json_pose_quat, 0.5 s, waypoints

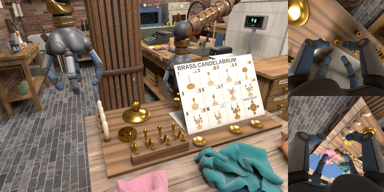R 653 -285 289, -1 0 -100, 5 100 0, 91, tips 0 -56 179, 56 0 179, 0 55 179, -55 0 179. L 520 180 126, 1 -2 -100, -98 17 -2, 62, tips 0 41 178, 40 0 178, 0 -41 179, -41 0 179. Base. Camera 1278 -249 515, -86 27 -44, 32 95 -4
{"right": {"position": [0.653, -0.285, 0.289], "rotation": [0.003, -0.024, -1.000, -0.001], "gripper": 0.091, "thumb": [0.000, -0.056, 0.179], "index": [0.056, 0.000, 0.179], "middle": [0.000, 0.055, 0.179], "ring": [-0.055, 0.000, 0.179]}, "left": {"position": [0.520, 0.180, 0.126], "rotation": [0.001, 0.643, -0.766, 0.012], "gripper": 0.062, "thumb": [0.000, 0.041, 0.178], "index": [0.040, 0.000, 0.178], "middle": [0.000, -0.041, 0.179], "ring": [-0.041, 0.000, 0.179]}, "base": [0.000, 0.000, 0.000]}

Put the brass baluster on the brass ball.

{"right": {"position": [0.652, -0.285, 0.290], "gripper": 0.092, "index": [0.055, 0.000, 0.179]}, "left": {"position": [0.526, 0.188, 0.124], "rotation": [0.003, 0.639, -0.769, 0.002], "ring": [-0.040, 0.000, 0.179]}}
